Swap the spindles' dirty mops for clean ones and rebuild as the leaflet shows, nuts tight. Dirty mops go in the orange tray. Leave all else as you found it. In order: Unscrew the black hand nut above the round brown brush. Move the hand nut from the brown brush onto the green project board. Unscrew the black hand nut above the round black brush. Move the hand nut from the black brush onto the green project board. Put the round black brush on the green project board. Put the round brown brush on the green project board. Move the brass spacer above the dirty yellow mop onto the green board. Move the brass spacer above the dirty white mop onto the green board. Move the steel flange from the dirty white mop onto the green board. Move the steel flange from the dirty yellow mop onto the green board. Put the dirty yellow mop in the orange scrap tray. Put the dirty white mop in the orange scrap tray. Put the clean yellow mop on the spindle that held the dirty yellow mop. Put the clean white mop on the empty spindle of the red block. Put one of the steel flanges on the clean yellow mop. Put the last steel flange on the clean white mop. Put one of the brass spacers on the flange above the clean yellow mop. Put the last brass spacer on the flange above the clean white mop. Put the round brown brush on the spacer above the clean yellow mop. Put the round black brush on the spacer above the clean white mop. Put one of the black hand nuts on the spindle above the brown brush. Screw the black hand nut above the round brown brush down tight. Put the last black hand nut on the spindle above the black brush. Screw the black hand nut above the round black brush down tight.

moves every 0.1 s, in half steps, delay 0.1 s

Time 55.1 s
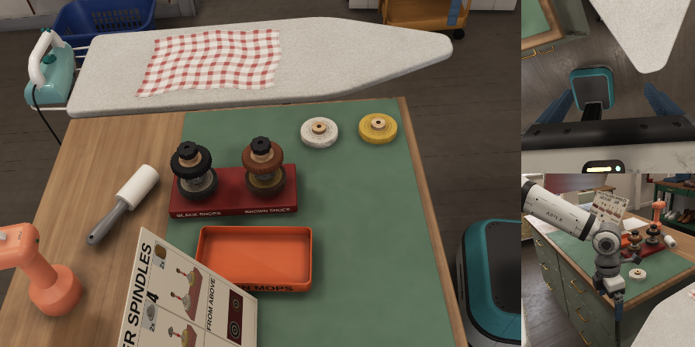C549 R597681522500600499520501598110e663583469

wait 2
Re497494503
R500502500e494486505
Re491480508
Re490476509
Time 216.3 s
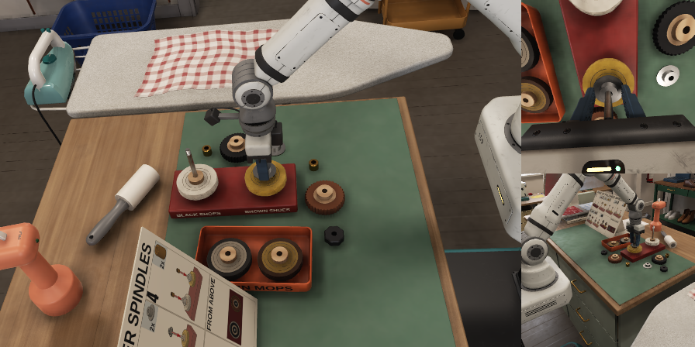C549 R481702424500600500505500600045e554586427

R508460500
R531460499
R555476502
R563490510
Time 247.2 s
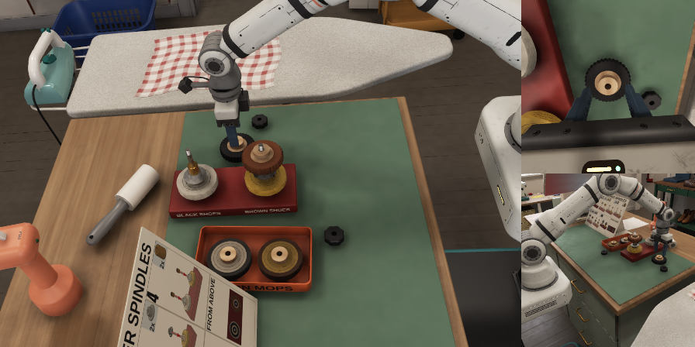C549 R463709459500600500504500600052e542603444

R500512500
R500526500
R500532500
R500526500
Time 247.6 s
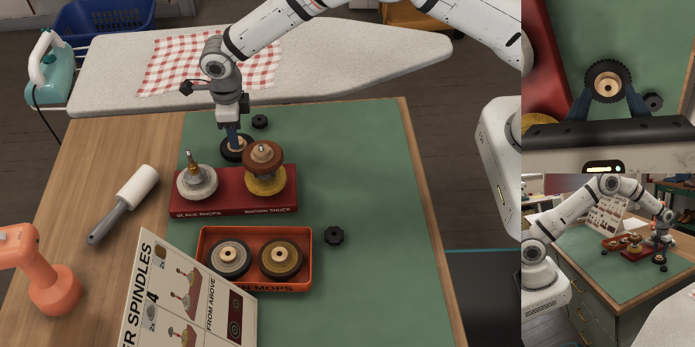C549 R463712459500600500504500600052e541605444

R500514500
hold
hold
hold
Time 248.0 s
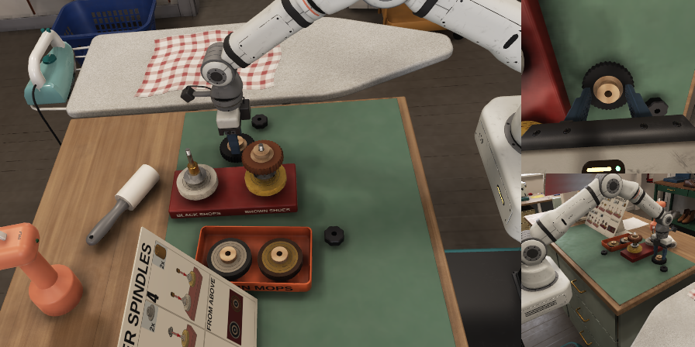C549 R463716459500600500504500600052e540607445

hold
hold
R501500501
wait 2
R500500500
hold
R500500500499502501460
R500500500499502501460
R500500500500500500460
R500500500500500500460
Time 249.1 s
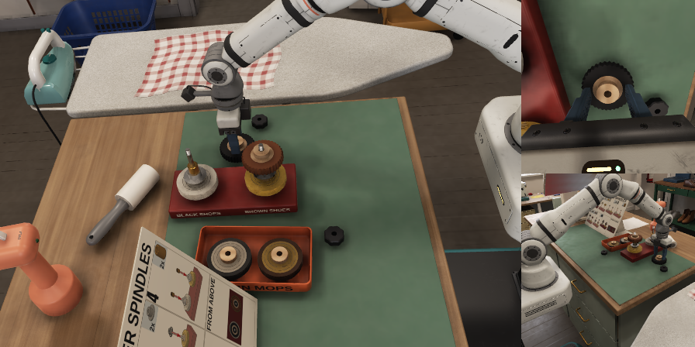C549 R463716459500600500505500600048e540607445

R500500500500500500461
hold
R500494500
R500472500
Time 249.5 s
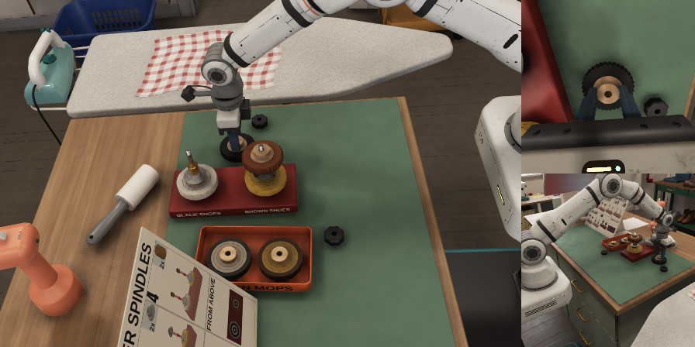C549 R463716459500600500505500600033e540607445

R501442499
R499410493
R494392487
R484388476
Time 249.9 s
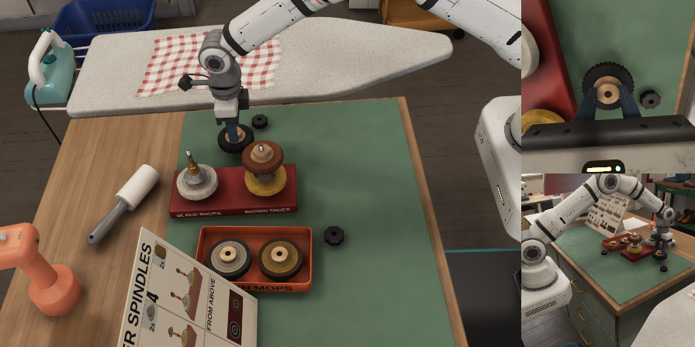C549 R463705458500600500505500600033e543601444

R479392465
R474396456
R470404449
R460428431
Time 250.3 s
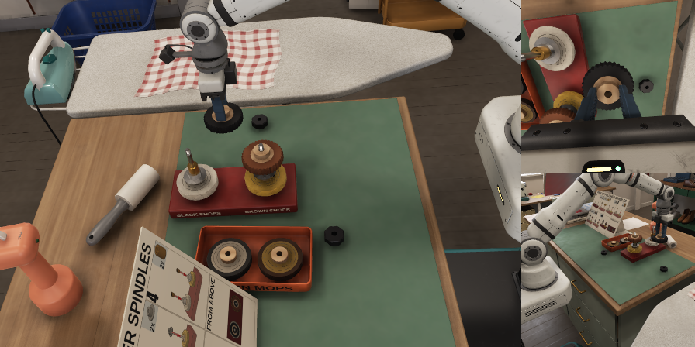C549 R459682452500600500504500600033e547596440

R449456414
R444484405
R447500408
R461510433
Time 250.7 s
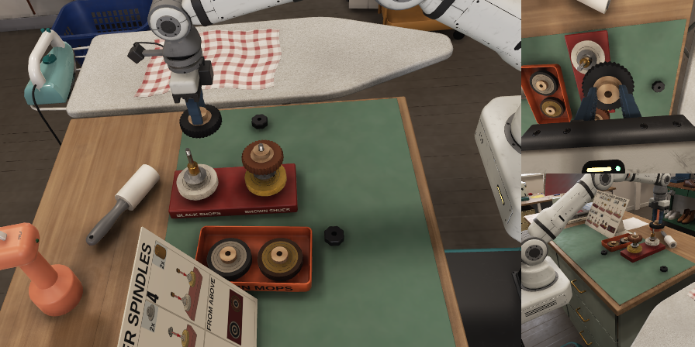C549 R449672435500600500504500600033e541602432

R477512459
R491508484
hold
hold
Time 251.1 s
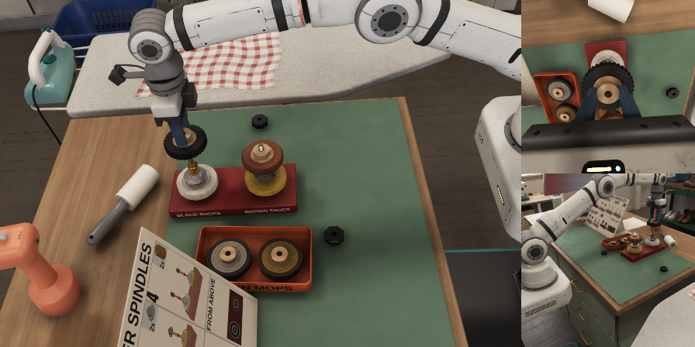C549 R443674425500600500504500600033e536611427

hold
R499512501
R500528500
R500550500
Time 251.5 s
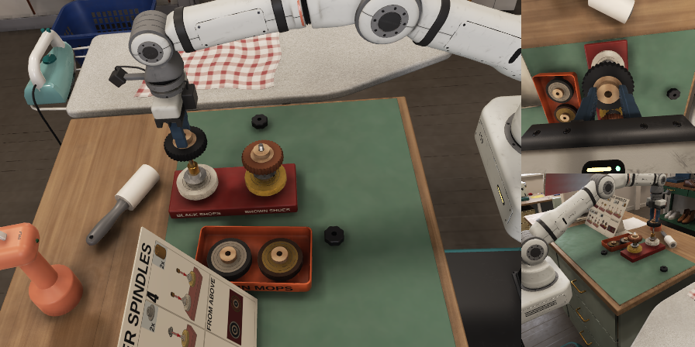C549 R443675425500600500504500600033e536611427

R500562500
R500558500
R500542500
R500520500
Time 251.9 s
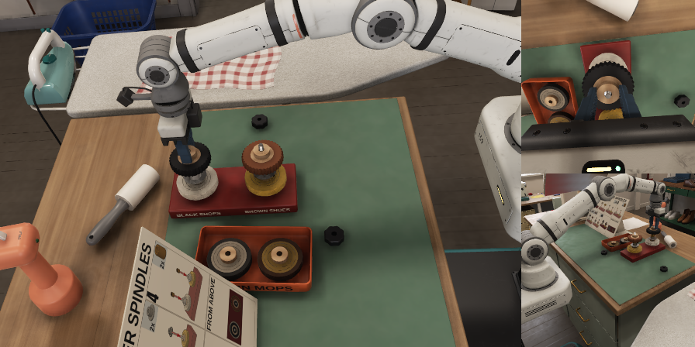C549 R443687425500600500504500600033e535614427

R503506500
hold
hold
R500500500500500500521
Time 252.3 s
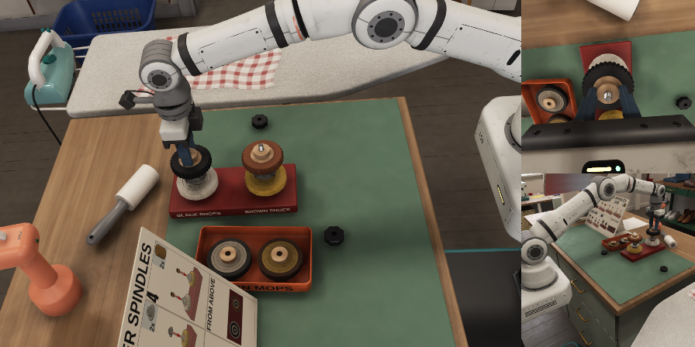C549 R443688425500600500504500600033e535614427

R500498500
hold
R503492500
R503472500
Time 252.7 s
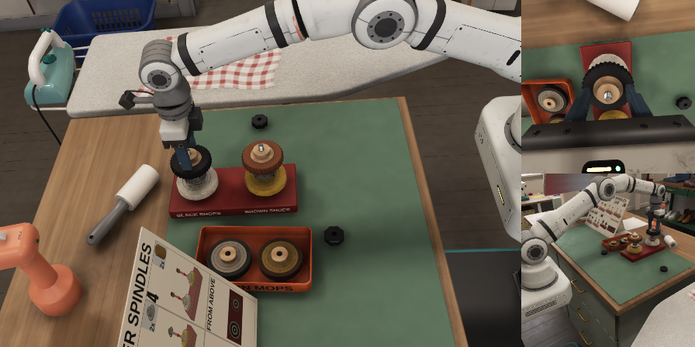C549 R443688425500600500504500600054e535614427

R501448499
R507436496
R520442490
R549468477
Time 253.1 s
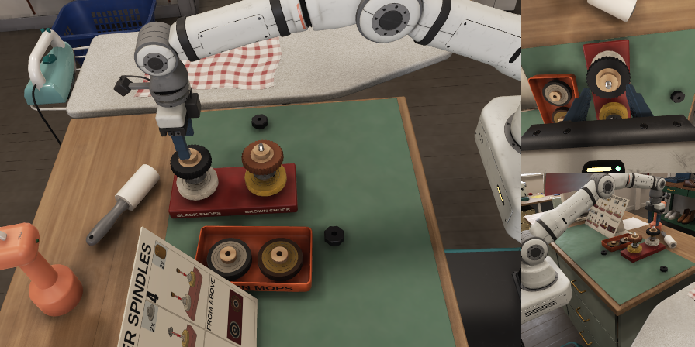C549 R444678425500600500504500600054e536611427

R580496463
R599512454
R602516452
R600520453
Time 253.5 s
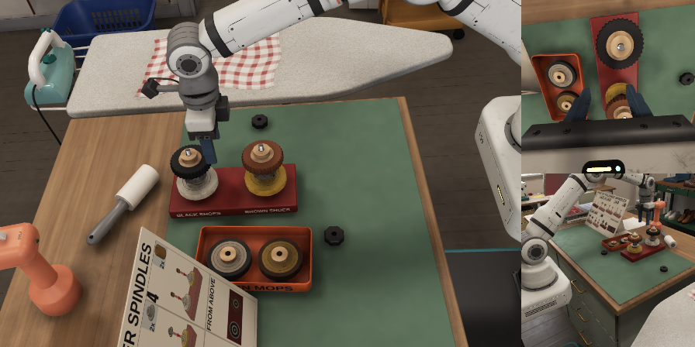C549 R461677417499600500504500600054e548594424

R600526453
R600532453
R599540454
R594546456
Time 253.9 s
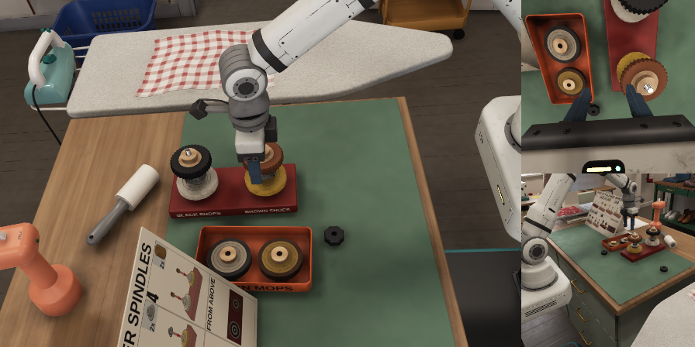C549 R481683407499600500505500600054e561581420

R591552458
R590556457
R589558458
R584560459
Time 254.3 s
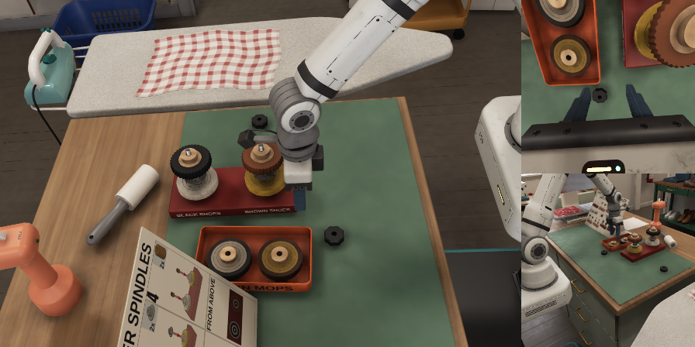C549 R501695398499600500505500600054e568575415

R576560464
R549556477
R522546488
R506526497
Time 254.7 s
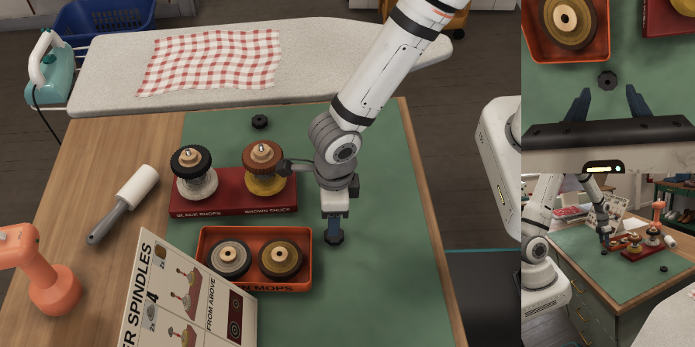C549 R514707392500600501505499600054e570575410

R501508499
hold
hold
R500500500
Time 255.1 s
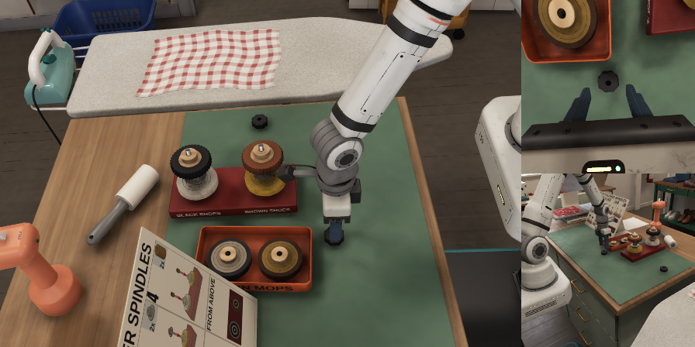C549 R514709391500600500505500600054e568577410

hold
R501514501
R501538501
R500554500
